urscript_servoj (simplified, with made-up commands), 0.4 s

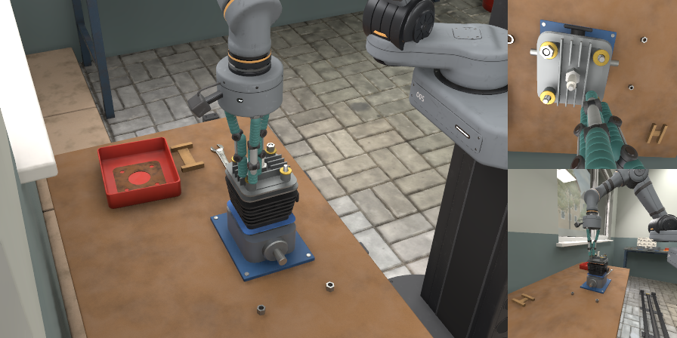R joints 31 -52 27 97 -18 66 132, 542 52 196, -1 0 -100, -78 63 0, 12. Torso joints 776. Base. Camera 863 844 852, -30 -74 -61, -92 38 0
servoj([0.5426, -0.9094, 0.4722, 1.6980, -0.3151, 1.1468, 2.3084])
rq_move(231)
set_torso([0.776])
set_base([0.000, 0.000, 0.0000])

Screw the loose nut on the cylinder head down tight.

servoj([0.5415, -0.9063, 0.4690, 1.7040, -0.3102, 1.1396, 2.3731])
rq_move(203)
